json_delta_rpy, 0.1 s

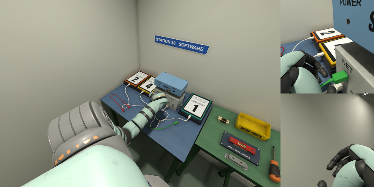R 474 -218 258, 77 34 -54, 61 -63 48, 14, tips 14 21 91, 14 58 91, 5 36 63. L 480 506 73, 60 17 -78, 26 -96 0, 11, tips 14 -23 90, 14 -56 92, 6 -37 62. Base. Head 55 42. Camera 62 69 672, 40 62 -68, 82 -57 -4

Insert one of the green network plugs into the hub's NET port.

{"left": {"position": {"x": -0.4, "y": 0.5, "z": 0.8}, "grip": 0.11, "thumb": {"thumb_x": 0.5, "thumb_y": -2.0, "thumb_z": 0.0}, "index": {"index_x": 0.5, "index_y": 2.4, "index_z": 0.0}}}
